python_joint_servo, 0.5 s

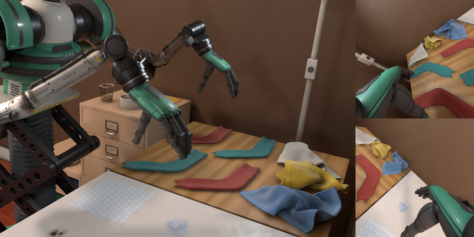R joints 47 45 -24 115 40 -91 35, 548 -235 352, 0 0 -100, 100 0 0, 96, tips 15 -12 123, 21 106 124, 4 106 125, -13 107 122, -28 104 102. L joints 37 45 -11 118 41 -93 27, 529 275 352, 0 0 -100, -100 0 0, 96, tips 15 12 123, 21 -106 124, 4 -106 125, -13 -107 122, -28 -104 102. Torso joints 200. Base. Camera 834 -914 670, -33 89 -33, 93 37 7
right.servo_j([0.816, 0.793, -0.426, 2.012, 0.704, -1.596, 0.603])
right.gripper.move(0.096)
right.move_thumb(0.015, -0.012, 0.123)
right.move_index(0.021, 0.106, 0.124)
right.move_middle(0.004, 0.106, 0.125)
right.move_ring(-0.013, 0.107, 0.122)
right.move_little(-0.028, 0.104, 0.102)
left.servo_j([0.641, 0.793, -0.197, 2.066, 0.711, -1.622, 0.478])
left.gripper.move(0.096)
left.move_thumb(0.015, 0.012, 0.123)
left.move_index(0.021, -0.106, 0.124)
left.move_middle(0.004, -0.106, 0.125)
left.move_ring(-0.013, -0.107, 0.122)
left.move_little(-0.028, -0.104, 0.102)
torso.move(0.200)
base.move(0.000, 0.000, 0.000)

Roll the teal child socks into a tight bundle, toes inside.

right.servo_j([0.812, 0.797, -0.422, 2.019, 0.706, -1.596, 0.605])
left.servo_j([0.638, 0.794, -0.194, 2.074, 0.712, -1.624, 0.481])
base.move(0.051, 0.014, -0.055)
